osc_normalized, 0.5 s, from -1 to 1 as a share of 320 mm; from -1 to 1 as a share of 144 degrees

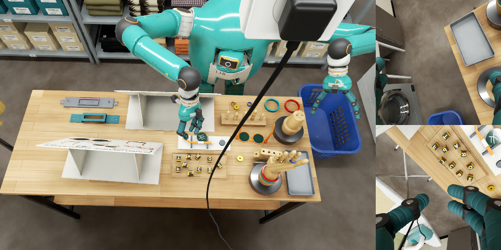R 544 -192 1171, 30 3 -95, -73 65 -21, 23, tips 0 -21 146, 12 19 147, -12 19 147. L 453 346 1170, 63 17 -76, -34 -82 -46, 126, tips 0 75 145, 12 -74 147, -12 -74 147. Base. Camera 961 -209 2066, -45 1 -89, -1 100 1

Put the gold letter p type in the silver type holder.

[0.068, 0.002, -0.102, 0.076, 0.064, -0.350, 0.63, 0.000, 0.000, 0.000, 0.000, 0.000, 0.000, 0.000, 0.000, 0.000, 0.000, 0.000, 0.000, 0.000, 0.000, 0.000, -1.00, 0.000, 0.000, 0.000, 0.000, 0.000, 0.000, 0.000, 0.000, 0.000, 0.000, 0.000, 0.000]
